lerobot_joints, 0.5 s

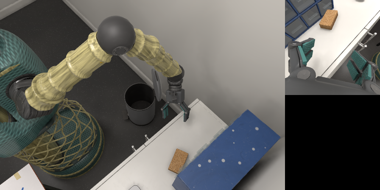R joints 140 24 -13 109 -62 -61 1, 549 -609 879, -43 -54 -72, -48 81 -32, 99. Torso joints 569. Camera 162 -873 2006, 27 37 -89, 76 -65 -4
{"j1.pos": 140.0, "j2.pos": 23.6, "j3.pos": -13.1, "j4.pos": 109.4, "j5.pos": -62.4, "j6.pos": -61.2, "j7.pos": 1.2, "grip.pos": 88, "t1.pos": 569.1}

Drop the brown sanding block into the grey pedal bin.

{"j1.pos": 141.0, "j2.pos": 31.1, "j3.pos": -19.7, "j4.pos": 99.8, "j5.pos": -56.2, "j6.pos": -72.7, "j7.pos": -10.7, "grip.pos": 88, "t1.pos": 569.6}
